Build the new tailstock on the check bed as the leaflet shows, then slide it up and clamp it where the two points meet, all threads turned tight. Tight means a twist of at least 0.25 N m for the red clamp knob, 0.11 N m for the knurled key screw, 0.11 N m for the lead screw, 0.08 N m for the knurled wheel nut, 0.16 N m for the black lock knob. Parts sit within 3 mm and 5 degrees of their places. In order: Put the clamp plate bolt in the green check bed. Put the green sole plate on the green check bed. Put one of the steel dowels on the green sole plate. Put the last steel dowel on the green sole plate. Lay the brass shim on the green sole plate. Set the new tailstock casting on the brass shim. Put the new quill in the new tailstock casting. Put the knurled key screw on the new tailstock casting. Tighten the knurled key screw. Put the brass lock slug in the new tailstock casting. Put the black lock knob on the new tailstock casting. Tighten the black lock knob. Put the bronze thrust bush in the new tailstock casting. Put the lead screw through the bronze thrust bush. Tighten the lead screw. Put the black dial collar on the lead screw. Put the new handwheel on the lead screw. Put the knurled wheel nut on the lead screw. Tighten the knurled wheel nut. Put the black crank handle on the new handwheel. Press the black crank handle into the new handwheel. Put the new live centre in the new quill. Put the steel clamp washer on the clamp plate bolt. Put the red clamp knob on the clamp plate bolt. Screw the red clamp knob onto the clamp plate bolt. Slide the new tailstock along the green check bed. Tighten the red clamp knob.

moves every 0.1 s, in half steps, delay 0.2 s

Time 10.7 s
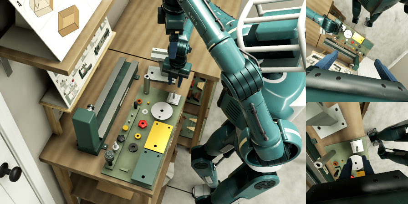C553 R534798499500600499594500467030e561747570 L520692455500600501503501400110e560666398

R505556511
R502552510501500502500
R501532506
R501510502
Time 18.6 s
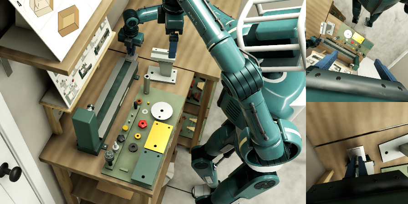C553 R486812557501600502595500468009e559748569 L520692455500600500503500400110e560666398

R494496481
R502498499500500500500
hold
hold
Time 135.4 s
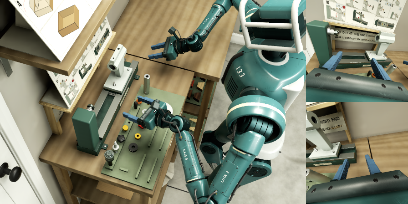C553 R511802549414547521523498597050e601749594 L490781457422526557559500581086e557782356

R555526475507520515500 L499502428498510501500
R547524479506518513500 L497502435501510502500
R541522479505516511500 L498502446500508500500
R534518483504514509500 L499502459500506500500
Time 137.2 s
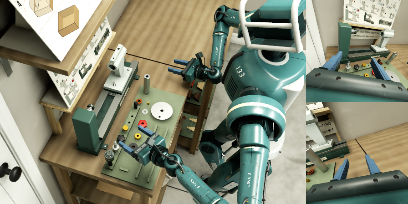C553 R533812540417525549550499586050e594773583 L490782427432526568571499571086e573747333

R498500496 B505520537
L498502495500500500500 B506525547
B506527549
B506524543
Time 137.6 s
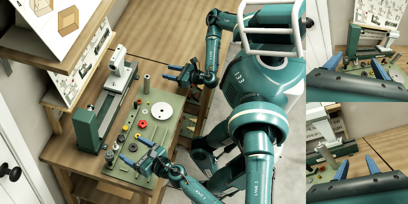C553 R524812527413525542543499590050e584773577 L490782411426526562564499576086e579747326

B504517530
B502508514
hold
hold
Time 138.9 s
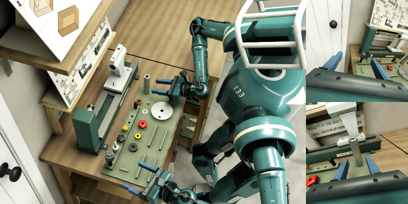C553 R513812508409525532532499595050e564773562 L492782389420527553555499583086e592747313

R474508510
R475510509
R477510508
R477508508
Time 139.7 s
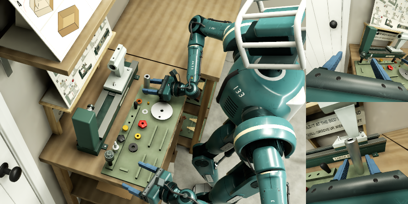C553 R502816512409525531532500595050e563771563 L492782389420527553555499583086e592747313

R500500500500500500460
R500500500500500500460
R500500500500500500460
R500500500500500500461
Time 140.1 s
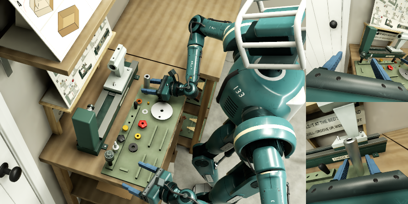C553 R502816512409525531532500595048e563771563 L492782389420527553555499583086e592747313

hold
hold
hold
hold
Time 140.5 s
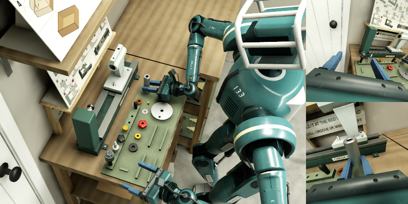C553 R502816512409525531532500595026e563771563 L492782389420527553555499583086e592747313

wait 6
R502488499
R502474499
R500458500500500500500
R497450499498500501500
R488440488484502509500
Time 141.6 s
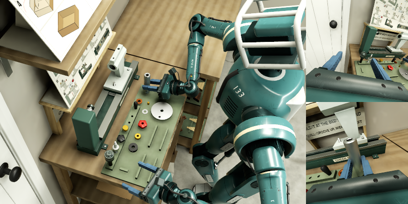C553 R502813512409526531532500595026e563770564 L492782389420527553555499583086e592747313

R477436473466502517500e487488499
R457438449445502525500
R442444429434502529500
R434452422431500531500
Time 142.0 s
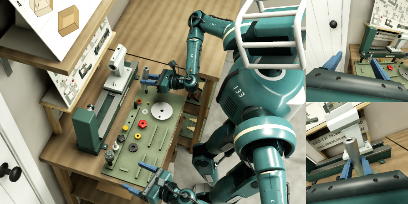C553 R498800508407524528533520592026e562766565 L492782389420527553555499583086e592747313

R431456419430498529500
R424460424430498525500e460524450
R420460433426496525500e465518452
R412456456422494526500e479512468
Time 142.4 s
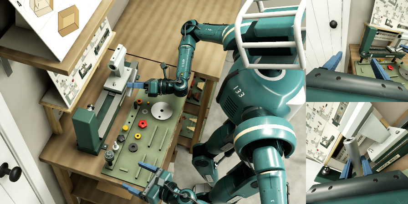C553 R483790491403515518523571567026e554772556 L492782389420527553555499583086e592747313

R410454481419492525500e490508483
R428460506435492520500e499502498
R452472519456494513500e506498508
R477486517476496506500e506498508
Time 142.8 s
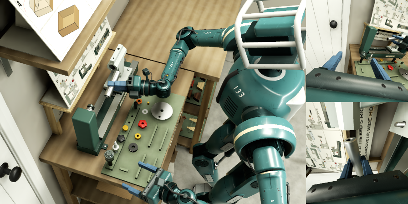C553 R464780483400504508505599515026e549775548 L492782389420527553555499583086e592747313

Re502498505
hold
hold
hold
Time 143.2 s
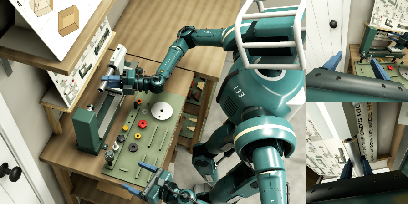C553 R459778486400501505501600500026e550775549 L492782389420527553555499583086e592747313

R502498505501500502500
R504498509
R502498510
R502496510
R505496511
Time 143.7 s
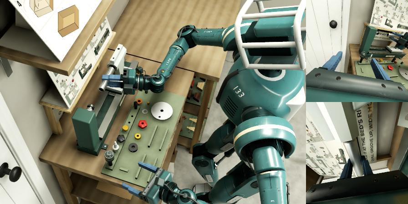C553 R460778487400501505501600500026e550775550 L492782389420527553555499583086e592747313

R505498511
R503498512501502502500
R504498514
R504498509
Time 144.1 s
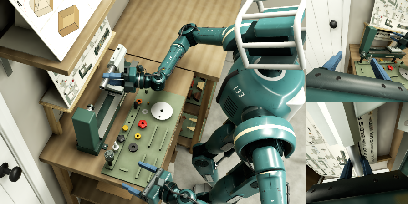C553 R460778489400501505501600500026e552774552 L492782389420527553555499583086e592747313

R504498509
R504498509
R505498511
R505498511
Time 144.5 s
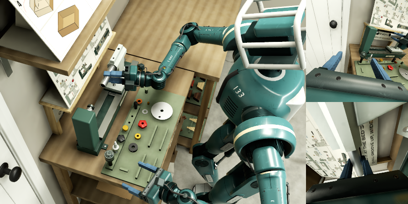C553 R461778492400500506500600500026e553774554 L492782389420527553555499583086e592747313

R505498511
R505498511
R505498511
R505498511
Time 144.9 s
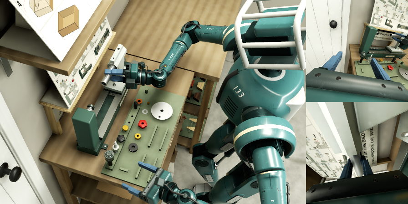C553 R462778494400500506500600500026e555773556 L492782389420527553555499583086e592747313

R504498509
R504498509
R505498511
R505498511
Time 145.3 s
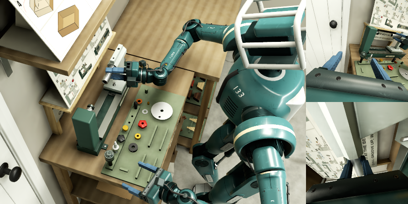C553 R462778497400500506500600501026e556772557 L492782389420527553555499583086e592747313

R503498507
hold
R503498501
hold
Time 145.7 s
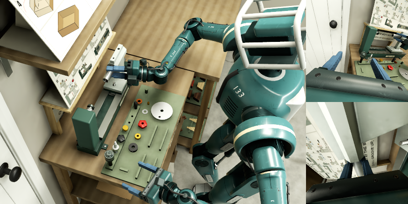C553 R463778498400500506500600500026e558771559 L492782389420527553555499583086e592747313

hold
hold
R502498499500500500516
hold
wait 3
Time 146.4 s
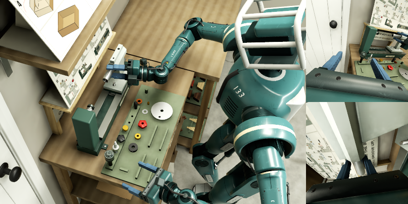C553 R463777498400500506500600500042e558771559 L492782389420527553555499583086e592747313

R495502489500508500500
R491500475498518501500
R488500468498524501500
R489500466500524500500e456522436
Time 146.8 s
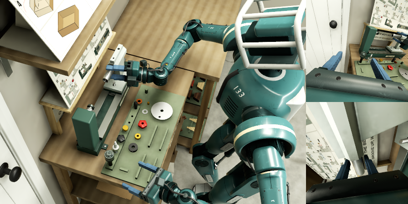C553 R463777497401500510500600500042e557772557 L492782389420527553555499583086e592747313

R490498467500522500500
R491498469500522500500
R495500480499514498500
R499500492
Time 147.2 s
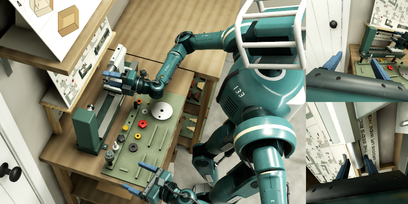C553 R460777489404500528500600500042e548778544 L492782389420527553555499583086e592747313

hold
R500500500500500500478
hold
hold
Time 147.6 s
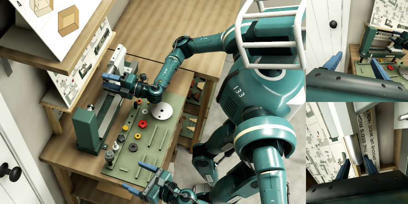C553 R460777488405500532500600500042e545779538 L492782389420527553555499583086e592747313

hold
R501500502
R504500514
R510500528
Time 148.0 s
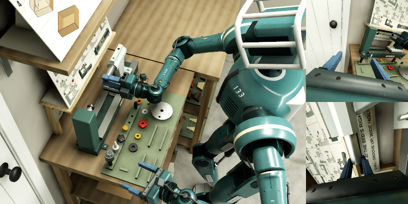C553 R460777488405501532501600500027e545780538 L492782389420527553555499583086e592747313

R512498536498500501490
R513498538
R512500536
R513498534
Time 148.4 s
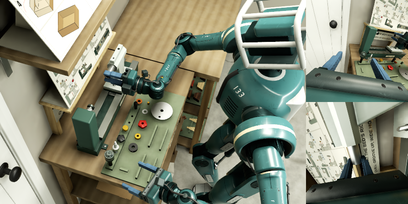C553 R462777493405501531501600500027e548779543 L492782389420527553555499583086e592747313

R508498523
hold
hold
hold
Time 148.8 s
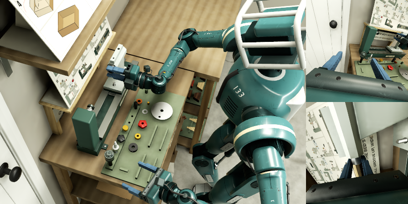C553 R464777499405501531501600500027e552778548 L492782389420527553555499583086e592747313

hold
R501498502
R502498505
R504498509
R506498513501502502500
R505498511
R504498509
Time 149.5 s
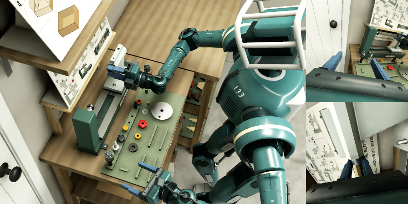C553 R464777500405501531501600499027e552777549 L492782389420527553555499583086e592747313

hold
R500500500500500500500
hold
hold
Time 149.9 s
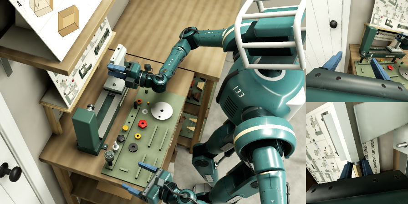C553 R464777502405500532500600500027e553777550 L492782389420527553555499583086e592747313

hold
hold
hold
R501498502500500500515
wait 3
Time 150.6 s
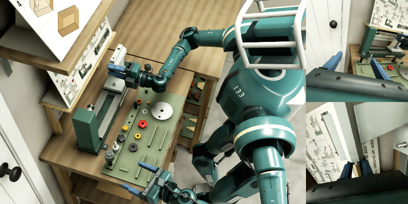C553 R464777502405500532500600500028e553777550 L492782389420527553555499583086e592747313

hold
R508502494
R518502487
R529500481
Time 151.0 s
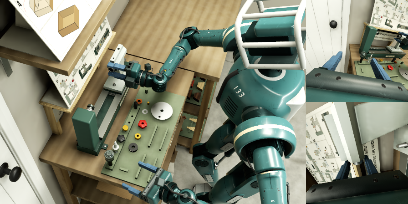C553 R464777502405500532500600500042e553777550 L492782389420527553555499583086e592747313

R540500476
R541506473500500489500
R532514473497500473500
R523520472495498459500
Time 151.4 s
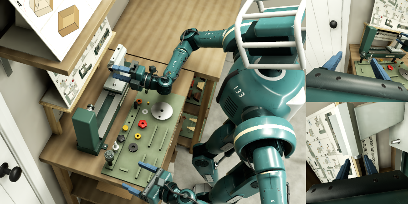C553 R471777498405500532500600500042e554779549 L492782389420527553555499583086e592747313

R520526471494498448500
R518532468494496443500e468496468
R516536462492494442500
R515540460492494442500
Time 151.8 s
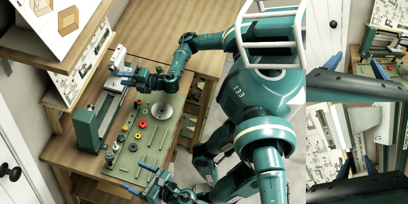C553 R477782492409529530529595497042e551781545 L492782389420527553555499583086e592747313

R513542457493494444500
R510544454491492445500
R508546450488490444500
R509548446488490444500
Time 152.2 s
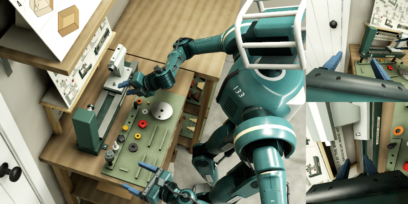C553 R480790483429567524567574494042e544781535 L492782389420527553555499583086e592747313

R507548442488490444500
R505552437486488445500
R503556433485488447500e469476450
R504550439487490456500e467464465
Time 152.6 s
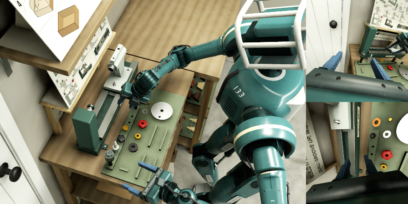C553 R482801471463592513592538495042e538781523 L492782389420527553555499583086e592747313

R501540453489492466500e476474467
R500524471493496479500
R499510487497498493500
hold
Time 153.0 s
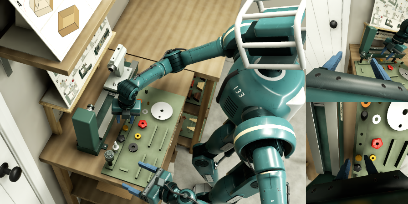C553 R483812458497600502600503501042e532775512 L492782389420527553555499583086e592747313

R499500503
hold
hold
R503510501
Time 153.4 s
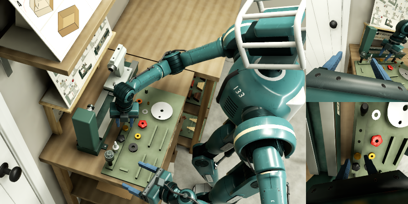C553 R483813456500600500600500502042e532775511 L492782389420527553555499583086e592747313

R504520500499500498500
R503522501
R500520500
R500518500
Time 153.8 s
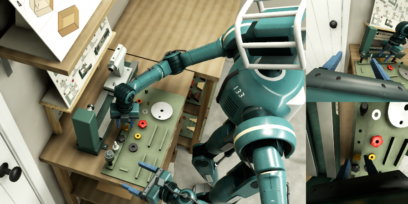C553 R483815457500600500600500502042e533776511 L492782389420527553555499583086e592747313

R500516500
R500510500
hold
hold
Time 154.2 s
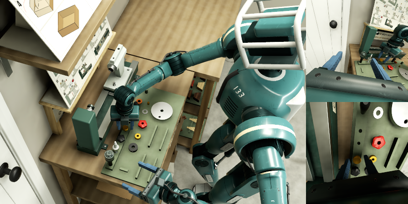C553 R483819457501600500600499502042e533777511 L492782389420527553555499583086e592747313

R500500500500500500460
R500500500500500500460
R500500500500500500462
hold
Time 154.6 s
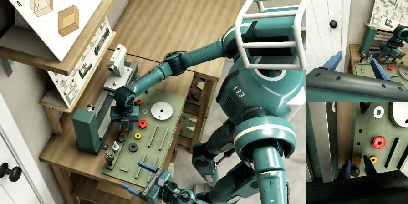C553 R483820457501600500600499502034e534777511 L492782389420527553555499583086e592747313

hold
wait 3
R500488500
R500474500
R500462500
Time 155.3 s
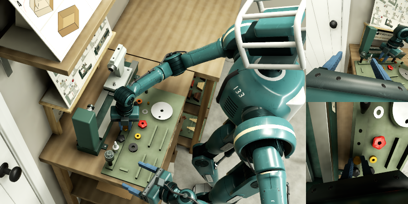C553 R484820457501600500600499502023e534777511 L492782389420527553555499583086e592747313

R500452504500498500500e485472511
R498434521500488500500e475448537
R496420541500476500500e472428559
R496416561500470500500e478418573
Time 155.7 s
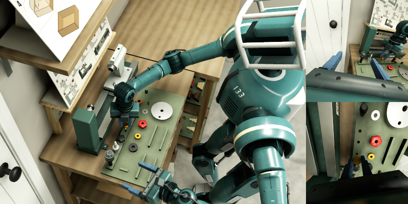C553 R483812457500600500600500503023e531774512 L492782389420527553555499583086e592747313

R497418571499470498500e489416577
R499420575499472498500e497412576
R499422575502474499500e506410572
R499422575502478499500e511408563
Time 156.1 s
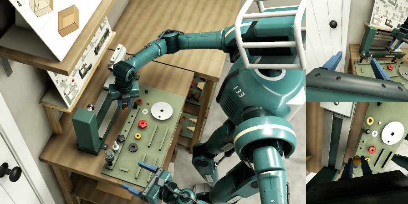C553 R482794469500600500597500523023e527757527 L492782389420527553555499583086e592747313

R494422575499480498500e518420555
R486424576499482498500e519430546
R477428576500484500500e518442531
R466434576501484502500e513448518
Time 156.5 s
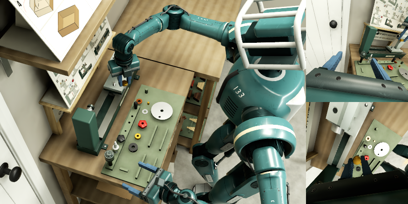C553 R481776486500600500592500540023e529738542 L492782389420527553555499583086e592747313

R458442573500486500500e511452510
R461456559500490500500e501464497
R466472542501492502500
R481486522
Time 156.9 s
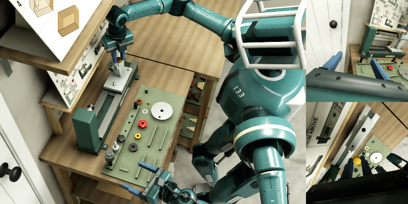C553 R474762503501600499586500550023e533726547 L492782389420527553555499583086e592747313

hold
R500500500
hold
hold
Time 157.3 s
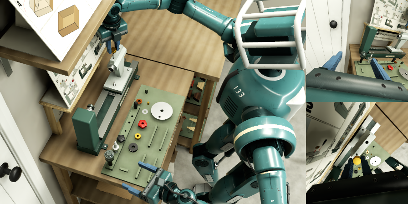C553 R470758508500600500584500554023e532723546 L492782389420527553555499583086e592747313

hold
R499500498
R499502498
hold
R500500500
hold
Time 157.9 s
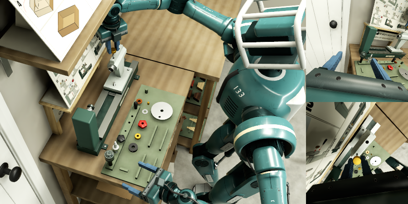C553 R470758508500600500585500553023e532723546 L492782389420527553555499583086e592747313

hold
R500502500
R500506500
R500510500502498499500
R498512501
R498512501
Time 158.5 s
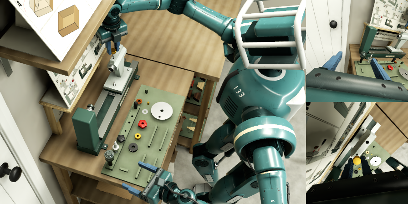C553 R470759508500600500584500554023e532724546 L492782389420527553555499583086e592747313

R500512500
R500510500
R500510500
R500510500
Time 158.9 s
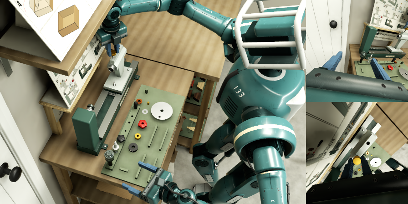C553 R470762508500600501584499554023e532725546 L492782389420527553555499583086e592747313

R500512500
R500512500
R500512500
R500508500
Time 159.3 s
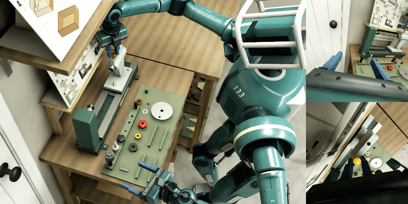C553 R470764508500600501584499554023e532726546 L492782389420527553555499583086e592747313

R500500500
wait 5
R500500500500508500500
R500500500500544500500
R500500500500582500500
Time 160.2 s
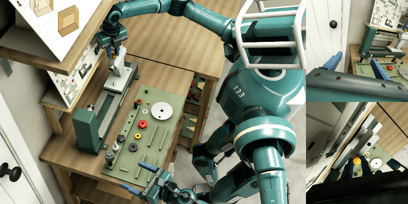C553 R470765508501600501584499554023e532727546 L492782389420527553555499583086e592747313

R500500500500600500500
R500500500500604500500e500498500
R500500500500604500500
R500500500500604500500
